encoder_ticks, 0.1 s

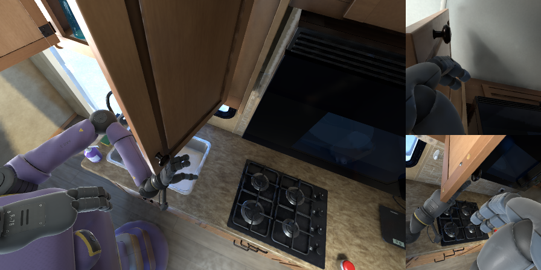R joints 139 0 -66 81 -81 115 -94, 284 46 784, 0 0 -100, 100 0 0, 83, tips 17 -11 104, 26 92 107, 7 92 107. L joints 94 31 -111 109 -55 -94 124, 536 94 635, 96 -19 22, 20 -14 -97, 83, tips 17 23 97, 26 -104 99, 7 -104 99. Torso joints 604. Camera 454 -79 1165, 26 44 -86, 92 -39 7
3634,2049,1295,2971,1125,3356,973,83,17,-11,104,26,92,107,7,92,107,3118,2397,787,3290,1419,983,3458,83,17,23,97,26,-104,99,7,-104,99,604

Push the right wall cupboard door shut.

3634,2049,1295,2973,1125,3355,974,83,17,-11,104,26,92,107,7,92,107,3127,2477,769,3399,1404,932,3396,83,17,23,97,26,-104,100,7,-105,98,605
